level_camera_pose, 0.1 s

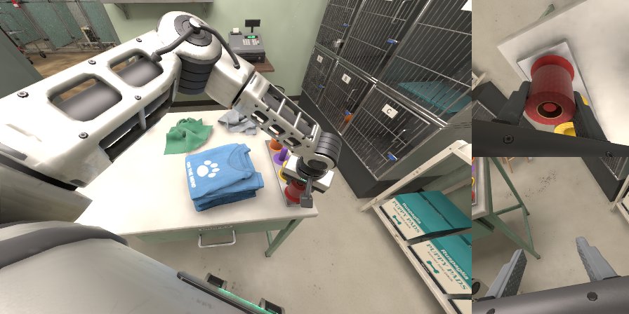R 470 341 -45, 1 69 72, 100 0 -1, 67. L 197 429 257, 13 97 21, -84 0 54, 52. Base. Head 20 49. Camera 1326, 0 75 66, 100 0 0
R618585239501569572600500499067 L549607314513597521416500554052 B500500500 E500500

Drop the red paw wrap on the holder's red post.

L549607314513597521416500554065
